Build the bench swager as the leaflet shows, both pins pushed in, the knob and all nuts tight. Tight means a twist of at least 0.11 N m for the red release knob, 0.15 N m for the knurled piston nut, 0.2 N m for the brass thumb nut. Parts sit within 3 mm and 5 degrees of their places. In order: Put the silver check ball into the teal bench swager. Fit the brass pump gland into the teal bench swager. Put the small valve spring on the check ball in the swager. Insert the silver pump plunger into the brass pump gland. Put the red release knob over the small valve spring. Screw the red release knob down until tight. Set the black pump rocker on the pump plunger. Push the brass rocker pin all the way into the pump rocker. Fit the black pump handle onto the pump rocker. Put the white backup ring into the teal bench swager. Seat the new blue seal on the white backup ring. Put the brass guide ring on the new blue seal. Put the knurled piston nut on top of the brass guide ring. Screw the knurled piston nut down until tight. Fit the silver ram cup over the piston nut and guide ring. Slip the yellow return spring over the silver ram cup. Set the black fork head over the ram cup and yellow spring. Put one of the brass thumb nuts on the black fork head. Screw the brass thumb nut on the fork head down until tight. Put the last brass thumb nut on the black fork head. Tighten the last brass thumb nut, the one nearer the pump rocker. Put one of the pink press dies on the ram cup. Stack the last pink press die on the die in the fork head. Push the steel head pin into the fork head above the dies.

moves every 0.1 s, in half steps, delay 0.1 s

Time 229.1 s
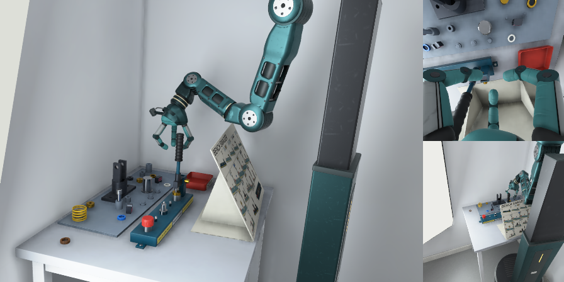C515 R472598579500600500582500557039t500471637i524514636m476514636e539558553

R493528521t500495501i499500500m501500500
R493528521498506500500t500499497
R493528521t500504496
R493528521498506500500t500505498i502501501
R491526521500504502500
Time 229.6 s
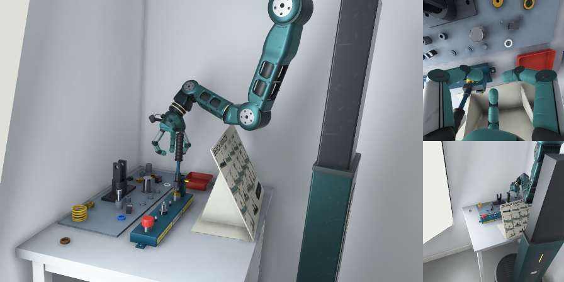C515 R470605584500600498585501553036t500472636i522513636m478513636e538558556

R493526521500504502500
R493528521500504502500
R494528523498506502500
R494528523
R494528523500504502500
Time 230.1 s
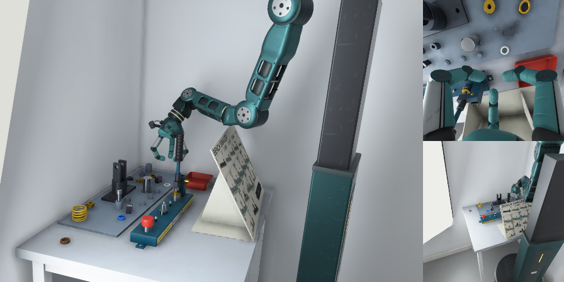C515 R468612590498600497587503549036t500474636i522513636m478513636e536557558

R495528520500506502500
R495528518
R495528518500504500500
R495528518500504500500
R495530518
